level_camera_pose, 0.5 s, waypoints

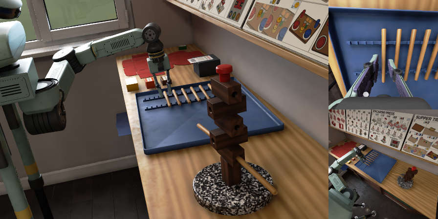R -65 510 1382, 8 100 1, 99 -8 13, 24. Base. Camera 564, -5 39 92, 99 13 0
R484627596508600501599492513024 B500500500

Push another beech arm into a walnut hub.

R485634596508600501599492513024
